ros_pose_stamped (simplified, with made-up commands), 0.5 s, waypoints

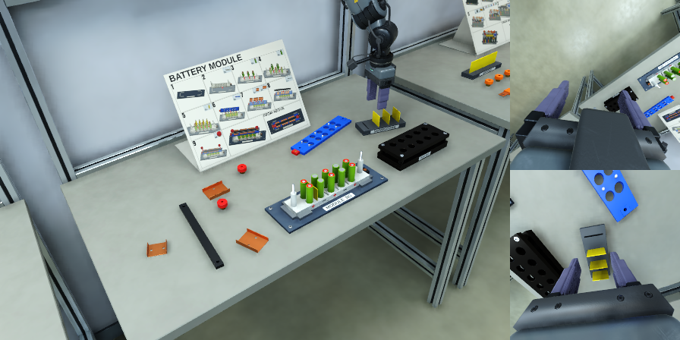R -34 -375 104, -1 0 -100, -83 -56 0, 56. L 318 -39 348, 0 0 -100, 0 -100 0, 94. Base. Camera 1215 -317 747, -75 -30 -59, -31 95 -8
right_pose: {position: {x: -0.0339, y: -0.3750, z: 0.1037}, orientation: {x: 0.883, y: -0.469, z: -0.004, w: 0.001}}
right_gripper: {position: 0.0557}
left_pose: {position: {x: 0.3183, y: -0.0393, z: 0.3483}, orientation: {x: -1.000, y: 0.000, z: 0.000, w: 0.000}}
left_gripper: {position: 0.0940}
base: {forward: 0.0000, left: 0.0000, turn_left: 0.000}

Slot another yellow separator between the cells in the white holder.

right_pose: {position: {x: -0.0391, y: -0.3727, z: 0.0518}, orientation: {x: 0.882, y: -0.471, z: -0.003, w: 0.000}}
left_pose: {position: {x: 0.3184, y: -0.0393, z: 0.3483}, orientation: {x: -1.000, y: 0.000, z: 0.000, w: 0.000}}
